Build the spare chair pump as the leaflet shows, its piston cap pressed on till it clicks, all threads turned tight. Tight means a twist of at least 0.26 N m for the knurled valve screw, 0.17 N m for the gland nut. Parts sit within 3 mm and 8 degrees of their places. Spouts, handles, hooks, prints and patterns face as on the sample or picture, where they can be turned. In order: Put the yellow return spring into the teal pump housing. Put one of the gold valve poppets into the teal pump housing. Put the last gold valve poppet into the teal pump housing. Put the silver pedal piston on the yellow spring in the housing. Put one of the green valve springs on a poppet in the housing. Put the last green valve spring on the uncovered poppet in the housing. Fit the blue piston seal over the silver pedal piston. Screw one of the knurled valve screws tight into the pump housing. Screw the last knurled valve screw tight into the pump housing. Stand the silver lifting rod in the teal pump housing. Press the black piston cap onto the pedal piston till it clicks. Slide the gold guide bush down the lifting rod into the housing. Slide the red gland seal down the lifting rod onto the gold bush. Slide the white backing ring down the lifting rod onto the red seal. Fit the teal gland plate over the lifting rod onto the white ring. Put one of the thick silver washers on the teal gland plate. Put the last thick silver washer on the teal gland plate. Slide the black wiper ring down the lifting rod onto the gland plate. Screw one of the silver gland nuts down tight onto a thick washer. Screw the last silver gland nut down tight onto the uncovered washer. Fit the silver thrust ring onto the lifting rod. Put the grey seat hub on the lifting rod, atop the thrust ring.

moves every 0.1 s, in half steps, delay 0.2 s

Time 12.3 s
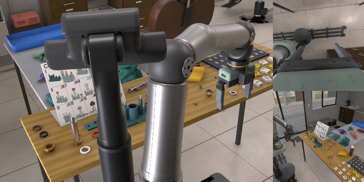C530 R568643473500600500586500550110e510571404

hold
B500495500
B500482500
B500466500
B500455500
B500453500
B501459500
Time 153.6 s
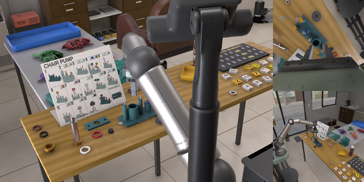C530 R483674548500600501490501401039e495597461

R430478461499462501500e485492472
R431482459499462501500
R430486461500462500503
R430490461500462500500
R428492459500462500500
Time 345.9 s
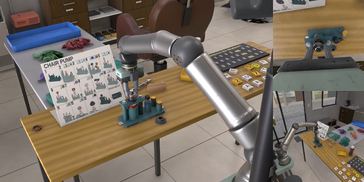C530 R480679554500600500586500551043e530600481

R500494500
R500486500
R503470500
R504452498
R524454495
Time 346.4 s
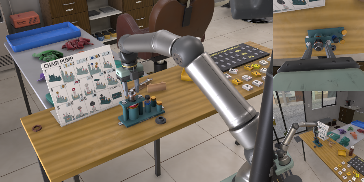C530 R480677554500600500586500551044e531599481

R556476487
R583500482
R589524479
R582544481
R573560484
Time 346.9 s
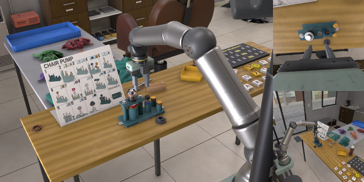C530 R494671551500600500586500551044e538591477

R558574489500500500503
R541586492e493508507
R524584495
R511572497
R507554498
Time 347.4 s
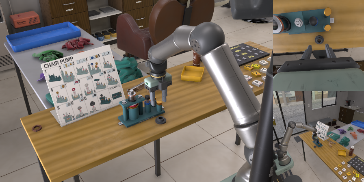C530 R510691547500600500586500551047e544587475

R501534499
R500518500
hold
hold
hold
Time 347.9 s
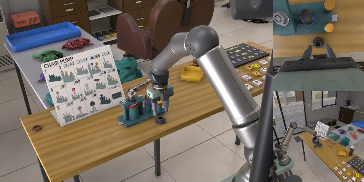C530 R511701547500600500586500551047e541591479

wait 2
R499508499
R499518499501502499497
R499528499
R499534499500500500500
R500532500
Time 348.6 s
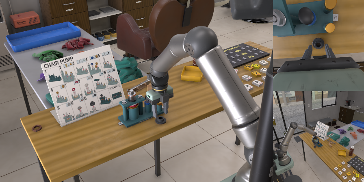C530 R511704547500600501586499550044e540592479

R500522500
R500510500
hold
hold
hold
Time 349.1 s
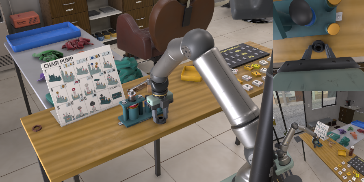C530 R511710547500600500586500550044e538594482

R499500499500500500460
R500500500500500500460
R500500500500500500468
hold
R500494500
R500486500
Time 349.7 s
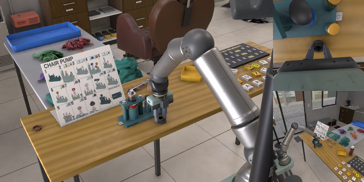C530 R511710547500600500586500550030e538594482

R500468500
R499446501
R496424502
R493408502
R487400502
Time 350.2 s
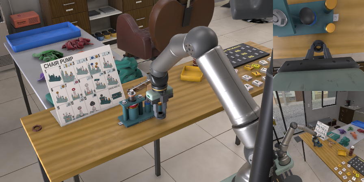C530 R511701547500600500586500550030e540591479

R479400505
R465406508
R449414513
R432434516
R414460520
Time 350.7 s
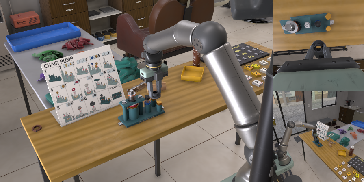C530 R504674548500600500586500550030e545586473

R411482521
R423494517
R444502513
R468510508
R486512503
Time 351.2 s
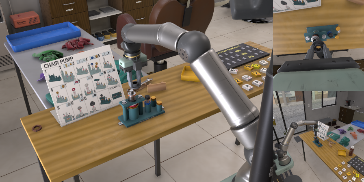C530 R483666553500600500586500550030e535595479

hold
hold
hold
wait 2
R500510503
R500520503
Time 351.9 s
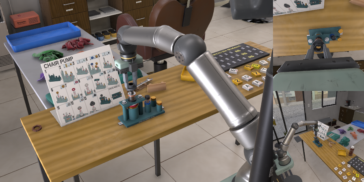C530 R480668554500600500586500550030e532598481

R500524500
R500520500
R500520500
R500524500
R500532500499500499500e489510500
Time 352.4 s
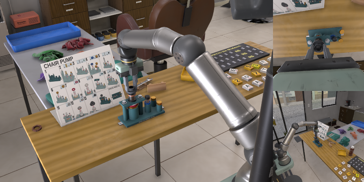C530 R480673554500600500586500550030e532599481

R501536501
R501536501
R501532501
hold
hold
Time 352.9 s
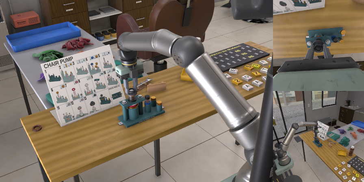C530 R480676554500600501586500551030e530599481

R501526501
R500518500
R500508500
R500502500499500499510
hold
hold
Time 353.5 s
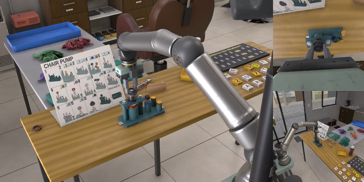C530 R480675554500600500586500551030e530599481

hold
R501500501
R501492501
R500480500
R499458501
R497440506500500500523
R489428520
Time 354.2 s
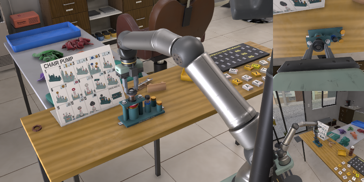C530 R480673554500600500586500551040e531599481

R480426533500500500525
R476436540
R477450539500500500507
R481470529
R489484517
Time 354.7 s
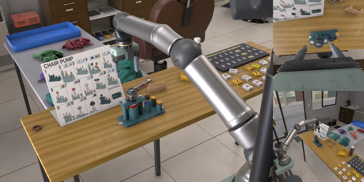C530 R476655561500600500586500551083e530606488

R496492507
R497498503
hold
hold
hold
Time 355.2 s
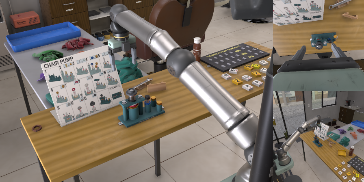C530 R474650565500600500586500551090e527617497

hold
hold
hold
hold
hold
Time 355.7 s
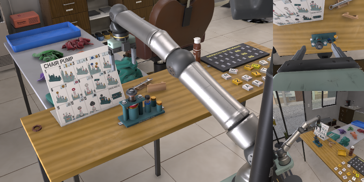C530 R474650565500600500586500551090e527617497

hold
hold
hold
hold
hold
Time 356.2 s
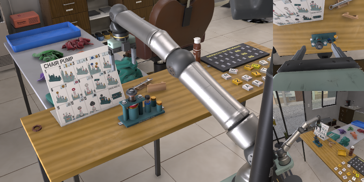C530 R474650565500600500586500551090e527617497

done
